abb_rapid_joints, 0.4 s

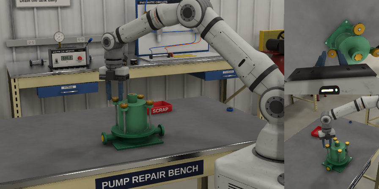R joints -14 43 70 0 67 74, 698 155 172, 0 0 -100, -87 -50 0, 37. Torso joints 569. Camera -557 1069 544, 74 -63 -23, -65 -76 -2
MoveAbsJ [-13.7,42.8,69.9,-0.1,67.2,73.9], vmax, fine, tool0;
g_MoveTo 37.2;
Set_torso [569.0];

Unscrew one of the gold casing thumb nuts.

MoveAbsJ [-13.7,43.0,69.7,-0.2,67.4,110.7], vmax, fine, tool0;
g_MoveTo 18.2;
